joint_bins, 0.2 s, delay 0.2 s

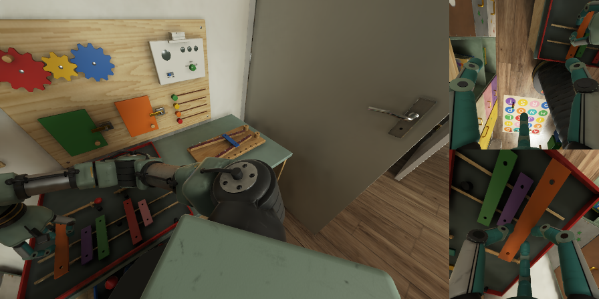R joints 68 16 -57 79 116 -140 54, 571 -99 80, 1 0 -100, 62 78 1, 30, tips 0 -28 147, 18 11 145, -16 11 145. L joints 113 19 -103 70 -105 113 -78, 578 118 275, 0 0 -100, 0 -100 0, 142, tips 0 82 147, 71 -41 147, -71 -41 147. Torso joints 235. Base. Head -75 41. Camera 49 -80 578, 20 -72 -66, -96 -27 1

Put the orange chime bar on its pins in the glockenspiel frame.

112 157 147 156 129 137 116 28 128 129 127 128 128 128 129 127 128 128 128 128 128 128 128 128 255 128 128 128 128 128 128 128 128 128 128 128 128 128 128 128
